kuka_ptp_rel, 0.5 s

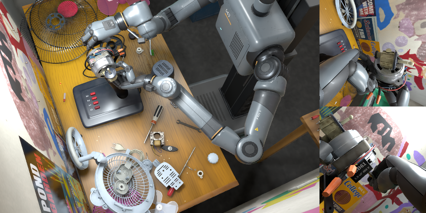R joints 44 13 -20 109 -8 -77 20, 675 -89 391, 64 -10 -77, 76 22 61, 0, tips 15 44 121, 24 49 124, 6 49 121, -14 43 56. L joints 50 64 -56 122 11 -26 -152, 614 3 370, 41 -86 30, -68 -7 73, 0, tips 18 -36 108, 24 -53 109, 6 -45 63, -13 -42 57. Torso joints 589. Base. Camera 675 587 1384, -16 -35 -93, -94 33 4

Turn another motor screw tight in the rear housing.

R: GRIP(0.2)
L: PTP_REL {A1 3.08, A2 1.51, A3 -0.69, A4 2.73, A5 9.66, A6 -4.05, A7 5.39}
L: GRIP(3.0)
L: SET_thumb({thumb_x -0.9, thumb_y 13.1, thumb_z 4.3})
L: SET_index({index_x 1.1, index_y -13.2, index_z 4.4})
L: SET_middle({middle_x 0.0, middle_y 0.5, middle_z 2.0})
